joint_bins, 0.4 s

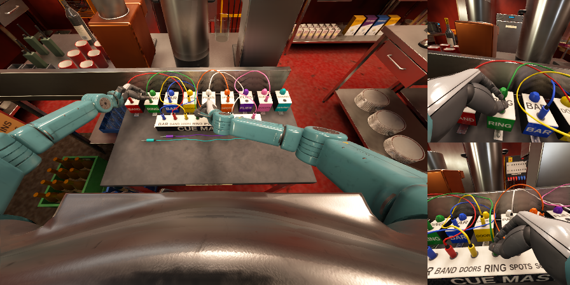R joints 50 12 -83 80 -3 -47 129, 526 73 85, 24 67 -70, 95 -32 1, 0, tips 18 36 124, 18 54 125, 6 45 63. L joints 48 49 -64 66 78 -14 48, 614 325 105, 32 -64 -70, -90 -44 -1, 0, tips 18 -37 124, 17 -55 125, 6 -44 66. Torso joints 454. Base. Head 0 62. Camera 90 -1 612, 47 0 -88, 0 -100 0

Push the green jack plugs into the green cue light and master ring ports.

128 128 128 128 128 128 128 0 128 128 128 128 128 128 128 128 128 128 128 128 128 128 128 128 0 128 128 128 128 128 128 128 128 128 128 128 128 128 128 128
